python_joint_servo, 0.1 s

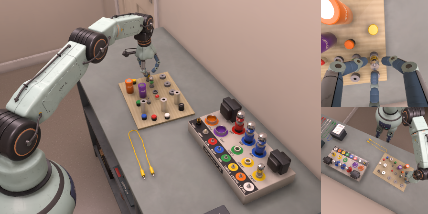R joints -34 67 38 -3 68 -10, 584 402 66, 5 3 -100, 70 71 5, 34, tips 0 -25 146, 22 12 147, -21 12 146. Torso joints 308. Base. Camera 84 -777 951, 32 68 -66, 89 -46 -4
arm.servo_j([-0.596, 1.162, 0.660, -0.057, 1.186, -0.183])
arm.gripper.move(0.034)
arm.move_thumb(0.000, -0.025, 0.146)
arm.move_index(0.022, 0.012, 0.147)
arm.move_middle(-0.021, 0.012, 0.146)
torso.move(0.308)
base.move(0.000, 0.000, 0.000)

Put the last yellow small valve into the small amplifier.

arm.servo_j([-0.595, 1.182, 0.662, -0.057, 1.164, -0.183])
arm.move_thumb(0.000, -0.024, 0.147)
arm.move_index(0.022, 0.012, 0.146)
